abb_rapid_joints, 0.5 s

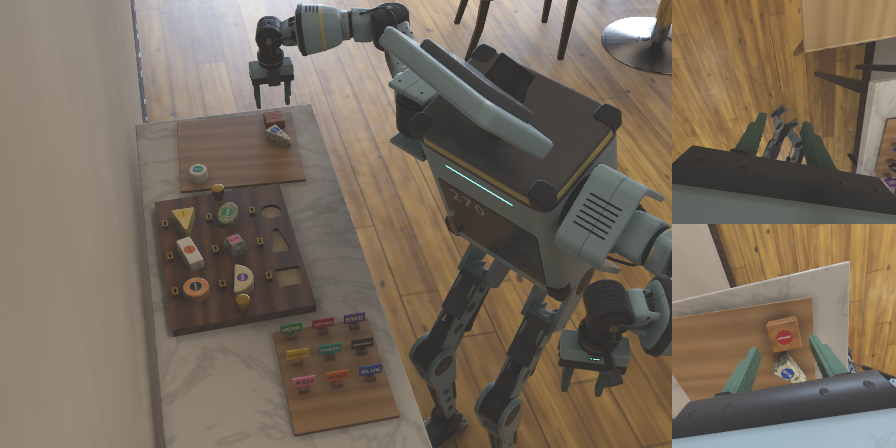R joints 108 131 -93 88 -86 83 76, 58 -755 84, 0 0 -100, -86 50 0, 68. L joints -27 92 67 132 102 -101 -98, 328 392 182, 0 0 -100, 59 -80 0, 48. Torso joints 428. Base. Camera 1306 750 1441, -52 -52 -68, -72 70 1
T_ROB_R: MoveAbsJ [108.4,131.4,-93.3,87.6,-85.8,82.6,76.0], vmax, fine, tool0;
T_ROB_R: g_MoveTo 67.8;
T_ROB_L: MoveAbsJ [-26.8,92.0,66.8,132.3,101.5,-100.7,-98.5], vmax, fine, tool0;
T_ROB_L: g_MoveTo 47.9;
Set_torso [428.2];
Set_base [0.0,0.0,0.0];

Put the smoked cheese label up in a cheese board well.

T_ROB_R: MoveAbsJ [108.9,131.0,-96.4,88.0,-86.2,80.0,76.5], vmax, fine, tool0;
Set_base [0.0,-0.1,0.0];
